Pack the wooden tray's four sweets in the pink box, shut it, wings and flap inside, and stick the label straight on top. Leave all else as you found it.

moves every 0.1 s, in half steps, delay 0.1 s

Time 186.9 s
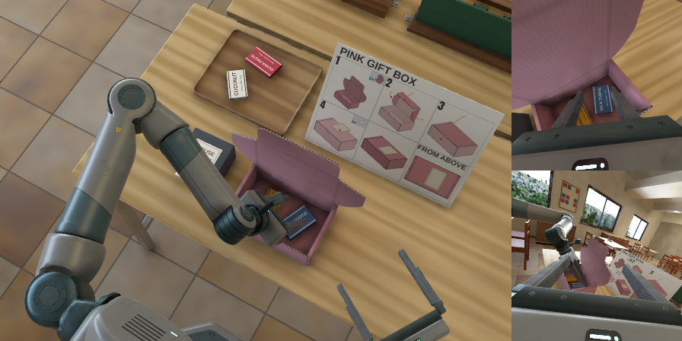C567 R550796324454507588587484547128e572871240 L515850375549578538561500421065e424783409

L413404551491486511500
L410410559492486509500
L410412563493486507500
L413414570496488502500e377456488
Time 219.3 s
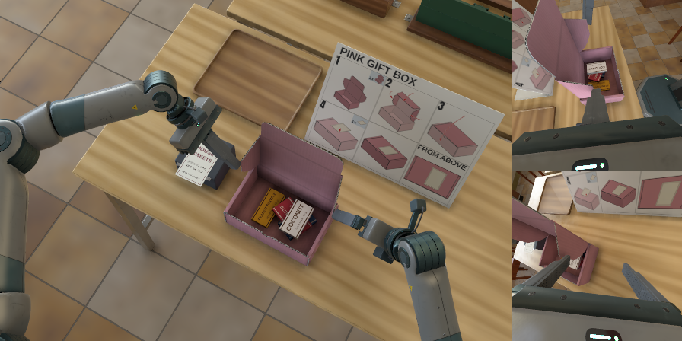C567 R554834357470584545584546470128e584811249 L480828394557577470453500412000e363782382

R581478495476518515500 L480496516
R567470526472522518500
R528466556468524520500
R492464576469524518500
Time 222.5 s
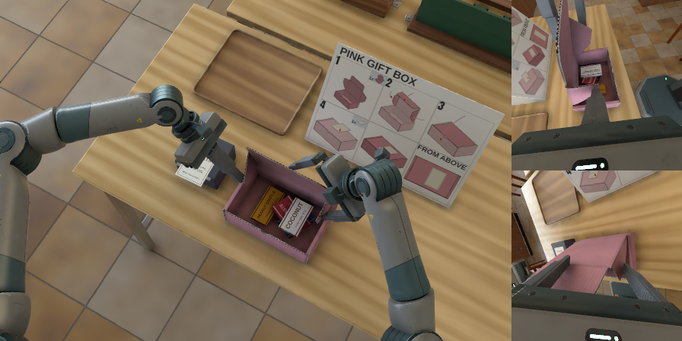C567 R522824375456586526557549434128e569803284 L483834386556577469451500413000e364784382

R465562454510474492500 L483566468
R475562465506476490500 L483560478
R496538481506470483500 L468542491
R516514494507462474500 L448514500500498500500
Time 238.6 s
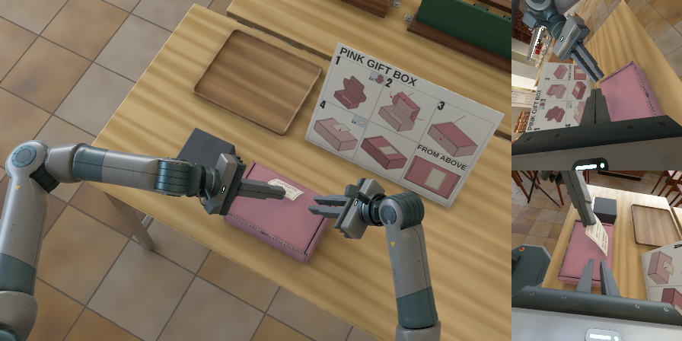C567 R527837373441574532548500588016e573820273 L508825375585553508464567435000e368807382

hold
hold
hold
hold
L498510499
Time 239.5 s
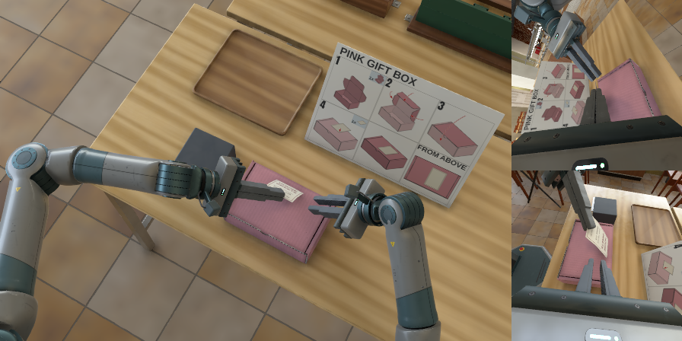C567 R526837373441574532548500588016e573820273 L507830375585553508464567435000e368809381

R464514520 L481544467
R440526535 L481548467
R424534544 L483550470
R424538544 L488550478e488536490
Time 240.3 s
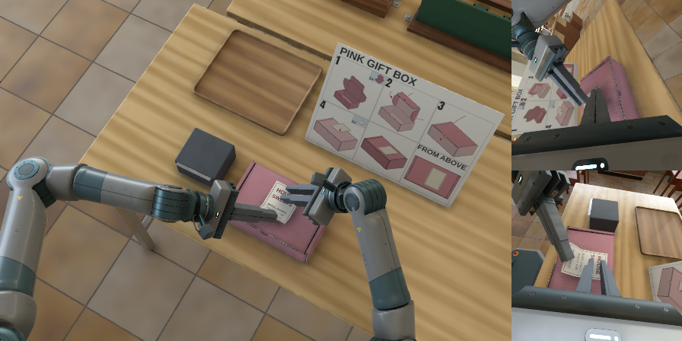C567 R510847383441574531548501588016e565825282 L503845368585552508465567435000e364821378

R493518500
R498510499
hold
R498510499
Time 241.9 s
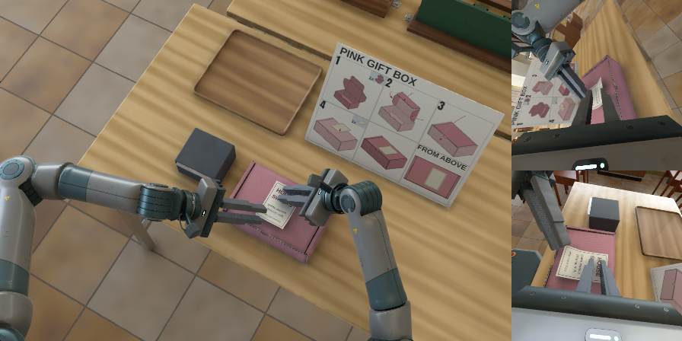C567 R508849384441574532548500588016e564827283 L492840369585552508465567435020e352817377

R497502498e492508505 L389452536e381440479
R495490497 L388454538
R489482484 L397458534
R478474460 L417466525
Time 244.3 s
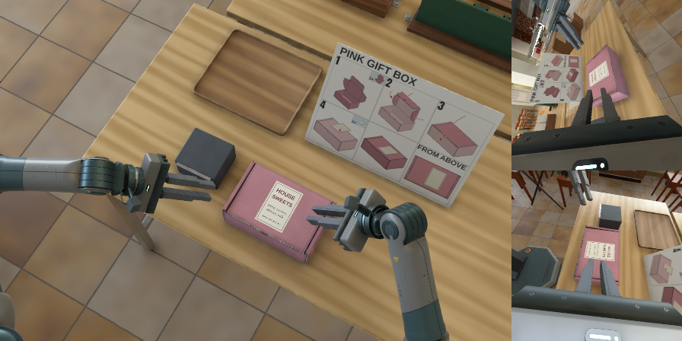C567 R527827362441574532548500588016e577816266 L466829377585552508465567435020e325804370

hold
hold
hold
R498498499500500500540 L499498497500500500540
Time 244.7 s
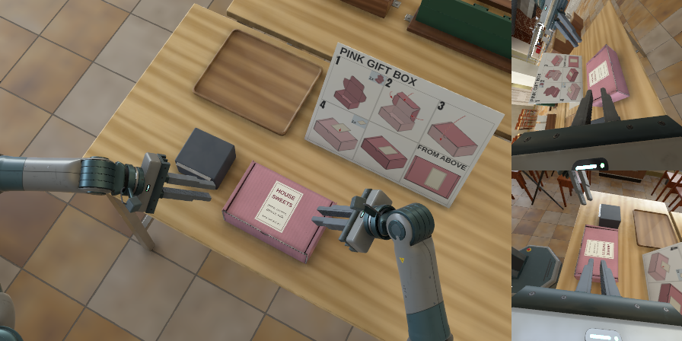C567 R528826362441574532548500588016e577816266 L466829377585552508465567435020e325804370

R498498499500500500540 L499498497500500500540
R498498499500500500537 L499498497500500500540
R499498497 L499498497500500500517
hold
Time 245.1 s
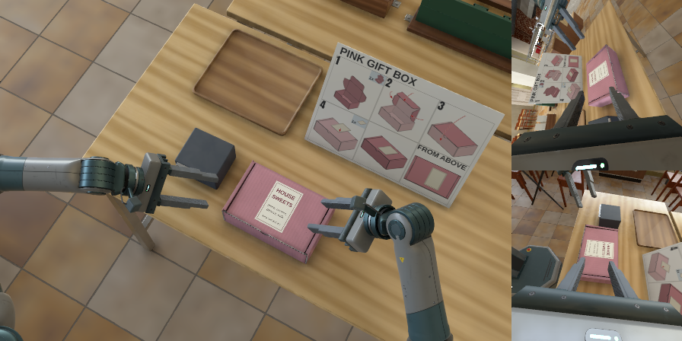C567 R528826362441574532548501588069e577816266 L466829377585552508465567435070e325804370

hold
hold
hold
hold
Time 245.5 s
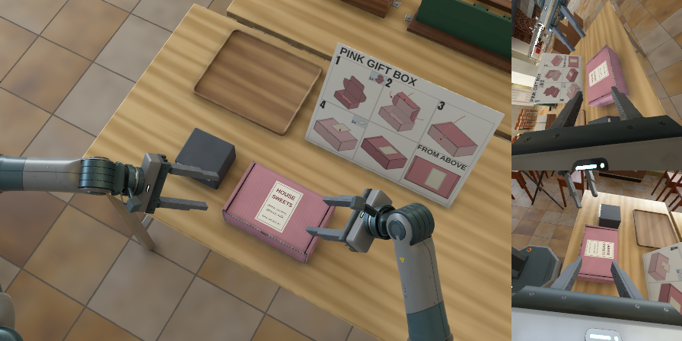C567 R528826362441574532548500588071e577816266 L466829377585552508465567435070e325804370

hold
hold
hold
hold
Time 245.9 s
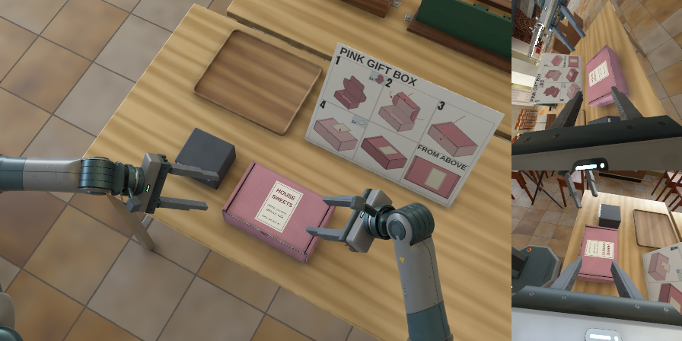C567 R528826362441574532548500588071e577816266 L466829377585552508465567435070e325804370

done
